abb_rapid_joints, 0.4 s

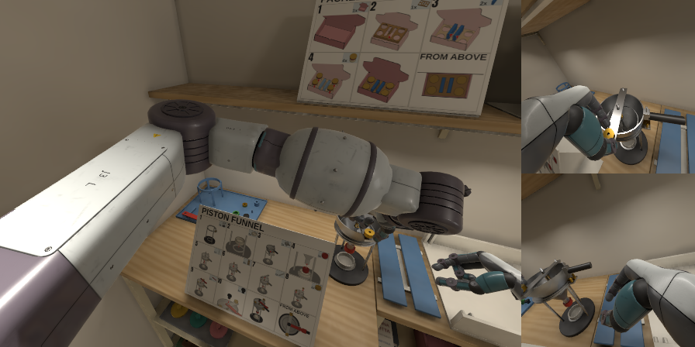R joints 58 100 -80 119 17 1 125, 517 -447 174, 27 71 -65, 93 -36 0, 10, tips 21 37 153, 23 80 154, 8 54 93. L joints 107 2 -99 106 58 -98 140, 567 -248 268, 13 -22 -97, -85 -52 0, 14, tips 22 -33 153, 23 -82 154, 9 -54 92. Torso joints 552. Base. Camera 138 8 695, 85 9 -52, 10 -99 0
T_ROB_R: MoveAbsJ [57.5,99.7,-80.2,119.2,16.8,0.9,124.8], vmax, fine, tool0;
T_ROB_R: g_MoveTo 9.9;
T_ROB_R: Set_thumb [21.0,36.7,153.2];
T_ROB_R: Set_index [23.2,79.7,154.5];
T_ROB_R: Set_middle [8.1,54.4,92.8];
T_ROB_L: MoveAbsJ [106.7,1.9,-98.7,106.1,58.2,-98.1,140.4], vmax, fine, tool0;
T_ROB_L: g_MoveTo 14.3;
T_ROB_L: Set_thumb [21.7,-33.2,153.4];
T_ROB_L: Set_index [22.9,-81.7,154.5];
T_ROB_L: Set_middle [9.0,-54.1,92.2];
Set_torso [552.5];
Set_base [0.0,0.0,0.0];

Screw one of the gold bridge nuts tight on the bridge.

T_ROB_R: MoveAbsJ [57.6,99.7,-80.2,119.1,16.8,1.1,124.8], vmax, fine, tool0;
T_ROB_R: g_MoveTo 10.1;
T_ROB_R: Set_thumb [21.0,36.4,153.2];
T_ROB_R: Set_index [23.0,79.5,154.4];
T_ROB_R: Set_middle [8.0,54.5,93.0];
T_ROB_L: MoveAbsJ [106.5,0.6,-98.7,104.9,59.0,-100.5,142.4], vmax, fine, tool0;
T_ROB_L: g_MoveTo 11.5;
T_ROB_L: Set_thumb [22.7,-36.5,153.2];
T_ROB_L: Set_index [22.8,-81.9,154.5];
T_ROB_L: Set_middle [9.0,-53.6,92.2];
Set_base [0.1,0.0,0.0];
